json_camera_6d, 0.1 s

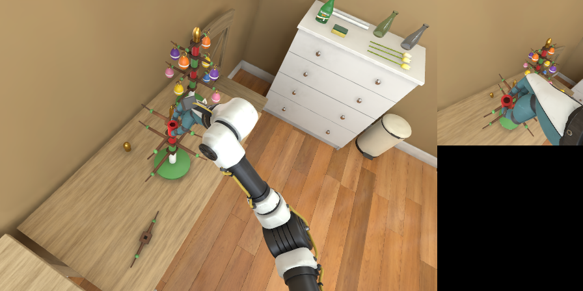R -122 -55 634, -66 47 58, -17 -85 49, 13, tips 15 25 124, 15 62 126, 7 45 63, -10 42 56, -22 42 51. Base. Camera 904, 16 -51 -84
{"arm": {"position": [-0.122, -0.055, 0.634], "rotation": [-0.726, -0.226, -0.649, -0.175, -0.852, 0.493], "gripper": 0.013, "thumb": [0.015, 0.025, 0.124], "index": [0.015, 0.062, 0.126], "middle": [0.007, 0.045, 0.063], "ring": [-0.010, 0.042, 0.056], "little": [-0.022, 0.042, 0.051]}, "base": [0.000, 0.000, 0.000]}

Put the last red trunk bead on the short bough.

{"arm": {"position": [-0.102, -0.107, 0.630], "rotation": [-0.728, -0.301, -0.616, -0.081, -0.855, 0.513], "gripper": 0.000, "thumb": [0.016, 0.037, 0.122], "index": [0.018, 0.051, 0.122], "middle": [0.007, 0.045, 0.063], "ring": [-0.011, 0.042, 0.056], "little": [-0.021, 0.041, 0.052]}, "base": [0.000, 0.000, 0.000]}
